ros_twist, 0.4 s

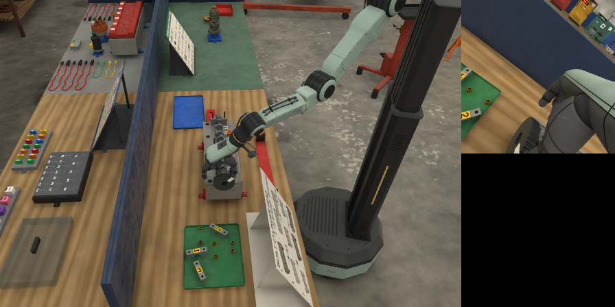R 597 551 200, 0 0 -100, 96 30 0, 63, tips 19 -1 148, 20 109 150, 8 52 89, -13 48 79. Base. Camera 346 1549 1247, 15 -73 -67, -98 -22 2

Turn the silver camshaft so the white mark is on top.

twist: {linear: {x: 0.026, y: 0.007, z: 0.017}, angular: {x: 0.00, y: 0.00, z: 0.00}}
gripper: {position: 0.049}
thumb: {thumb_x: 0.000, thumb_y: 0.013, thumb_z: 0.001}
index: {index_x: 0.000, index_y: 0.000, index_z: 0.000}
middle: {middle_x: 0.000, middle_y: 0.000, middle_z: 0.000}
ring: {ring_x: 0.000, ring_y: 0.000, ring_z: 0.000}
cmd_vel: {linear: {x: 0.000, y: 0.000}, angular: {z: 0.000}}
